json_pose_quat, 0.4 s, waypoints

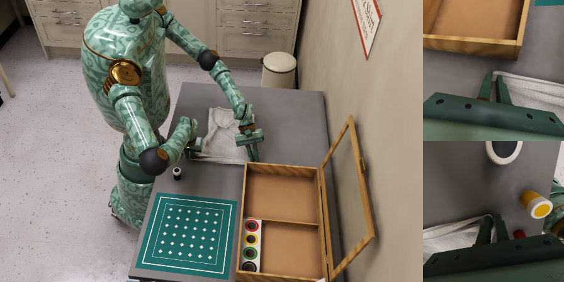R 268 -186 25, -2 20 -98, -100 4 3, 12. L 540 -178 22, 30 -50 -81, -94 -2 -34, 12. Base. Camera 498 -1273 1261, -9 69 -72, 99 11 -1
{"right": {"position": [0.268, -0.186, 0.025], "rotation": [0.063, -0.690, 0.717, 0.082], "gripper": 0.012}, "left": {"position": [0.540, -0.178, 0.022], "rotation": [0.064, 0.646, -0.699, 0.302], "gripper": 0.012}, "base": [0.000, 0.000, 0.000]}

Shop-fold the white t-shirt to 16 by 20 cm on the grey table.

{"right": {"position": [0.269, -0.200, 0.054], "gripper": 0.016}, "left": {"position": [0.541, -0.188, 0.050], "rotation": [0.059, 0.647, -0.701, 0.294], "gripper": 0.016}}
